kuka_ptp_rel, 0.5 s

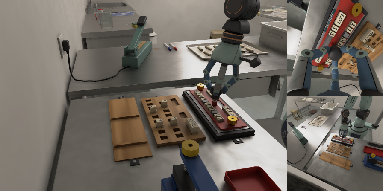R joints 31 2 143 32 24 -64, 282 -128 85, 20 7 -98, 98 8 20, 31, tips 0 -24 146, 20 12 146, -20 12 146. Torso joints 289. Base. Camera 560 527 420, -6 -89 -46, -100 8 -3

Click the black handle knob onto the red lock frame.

PTP_REL {A1 -0.03, A2 1.40, A3 0.30, A4 2.15, A5 -1.43, A6 -2.32}
GRIP(16.4)
